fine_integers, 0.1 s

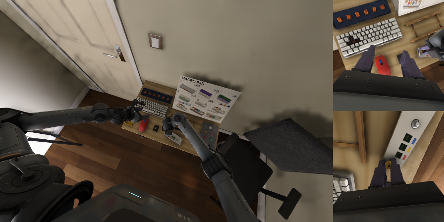R 373 61 45, 0 -1 -100, -94 -34 0, 15. L 405 250 201, 51 -29 -81, -50 -87 0, 60. Base. Camera 213 19 902, 34 12 -93, 34 -94 0
37263,6140,4477,25644,-18047,56,1464,40479,24980,20056,27496,-7322,8956,6026,0,0,0

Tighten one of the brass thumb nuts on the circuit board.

37280,6458,4479,20475,-23859,-46,0,40515,25027,20073,27500,-7326,8964,6026,1,-1,1
